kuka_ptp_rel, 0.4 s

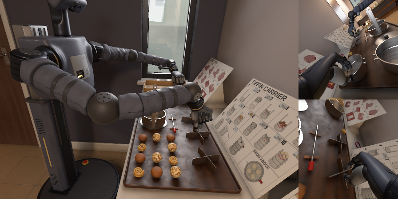R joints 73 18 -70 60 78 -56 -31, 697 -51 58, 15 -8 -99, 46 89 0, 10, tips 15 29 124, 15 64 125, 6 44 74, -10 40 66, -22 39 60. L joints 70 64 -79 57 147 -67 -88, 591 413 80, 17 -34 -93, -43 82 -38, 20, tips 15 -29 125, 24 -64 125, 6 -65 125, -10 -40 66, -21 -39 60. Torso joints 629. Base. Camera 574 -708 454, -15 91 -39, 98 18 3

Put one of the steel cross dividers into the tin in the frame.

R: PTP_REL {A1 -2.32, A2 -0.58, A3 -0.03, A4 -1.59, A5 -0.64, A6 2.17, A7 -1.64}
R: GRIP(9.8)
L: PTP_REL {A1 0.04, A2 0.08, A3 -0.07, A4 0.12, A5 0.04, A6 0.05, A7 0.00}
L: GRIP(20.1)
